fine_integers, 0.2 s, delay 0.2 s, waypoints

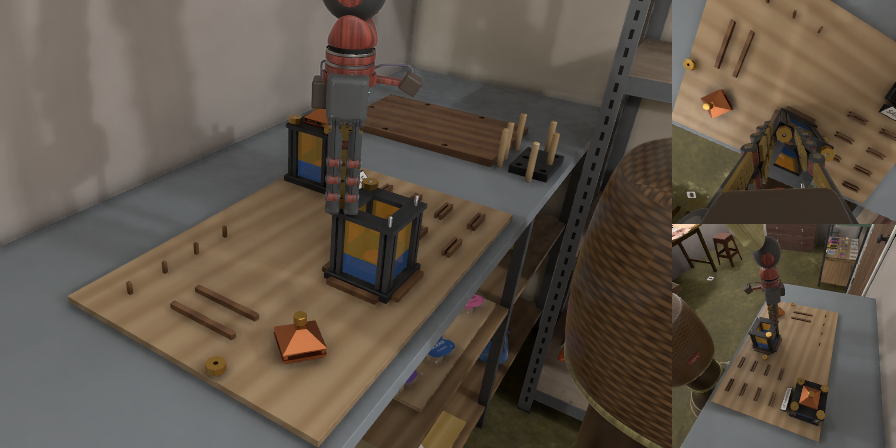R 468 289 160, 0 0 -100, 62 -79 0, 33. Camera -21 871 546, 56 -66 -50, -74 -67 5
46754,28852,15951,29647,10276,-31,3294

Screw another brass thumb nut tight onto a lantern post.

46831,28883,15997,22659,21707,-23,3297
